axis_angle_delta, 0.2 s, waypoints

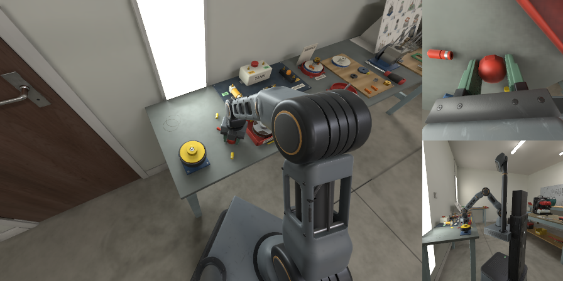R 394 302 14, 0 0 -100, 20 -98 0, 41. Base. Head 27 58. Camera 1 198 631, 47 24 -85, 46 -89 0

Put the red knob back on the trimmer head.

position: -0.2 0.1 3.2; rotation: 0.16 -0.11 0.98 0.4; gripper: 3.2
base: 0.0 0.0 0.0
